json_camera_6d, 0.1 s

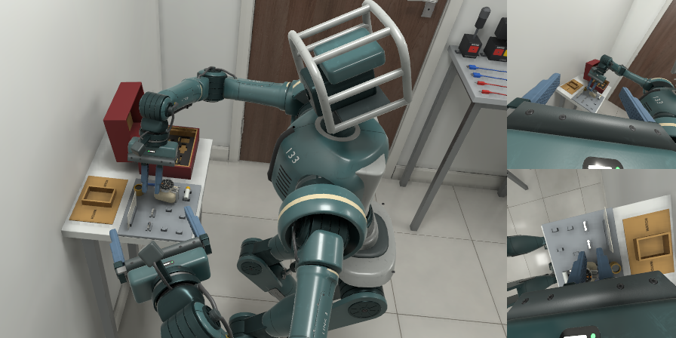R -253 46 1176, -14 91 39, -99 -13 -5, 19. L -160 92 756, -39 -56 73, 92 -28 27, 110. Base. Camera 946, 9 -72 -68
{"right": {"position": [-0.253, 0.046, 1.176], "rotation": [-0.005, 0.394, -0.919, -0.991, -0.127, -0.048], "gripper": 0.019}, "left": {"position": [-0.160, 0.092, 0.756], "rotation": [-0.050, -0.780, -0.624, 0.921, -0.278, 0.274], "gripper": 0.110}, "base": [0.000, 0.000, 0.000]}

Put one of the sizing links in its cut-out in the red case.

{"right": {"position": [-0.253, 0.086, 1.162], "rotation": [-0.009, 0.384, -0.923, -0.992, -0.120, -0.040], "gripper": 0.019}, "left": {"position": [-0.160, 0.092, 0.756], "rotation": [-0.050, -0.779, -0.624, 0.921, -0.278, 0.274], "gripper": 0.110}, "base": [0.000, 0.000, 0.000]}
